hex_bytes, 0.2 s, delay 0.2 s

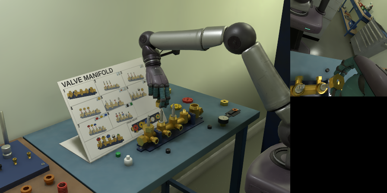R 55 472 1076, 0 100 0, 27 1 -96, 28, tips 15 25 124, 24 68 125, 5 68 125, -10 43 56, -22 41 51. Base. Camera 632, 0 38 92, 100 1 0

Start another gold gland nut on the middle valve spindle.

80C7FE802800800800DE7800800800800800800800800800800800800800800800800800800
